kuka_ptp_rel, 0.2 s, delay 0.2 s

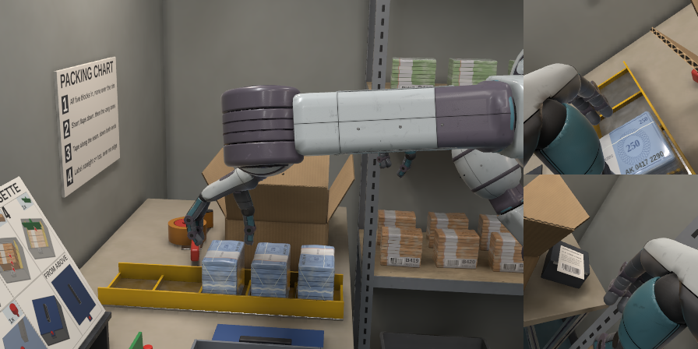R joints 6 20 41 138 21 -92 9, 438 -552 207, 20 -12 -97, 85 -47 24, 40, tips 21 28 153, 30 88 155, 6 88 154. L joints 101 31 -104 107 47 -81 101, 701 31 151, -1 0 -100, -96 -28 1, 91, tips 21 -2 154, 29 -113 155, 6 -113 154. Torso joints 542. Base. Camera 107 1297 660, 36 -90 -25, -93 -37 1

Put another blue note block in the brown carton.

R: PTP_REL {A1 0.24, A2 0.14, A3 0.04, A4 0.05, A5 0.10, A6 -0.14, A7 0.09}
R: GRIP(40.0)
L: PTP_REL {A1 0.04, A2 -0.29, A3 -1.20, A4 -0.38, A5 -0.58, A6 0.90, A7 0.83}
L: GRIP(90.8)
SET_torso({t1 -1.1})
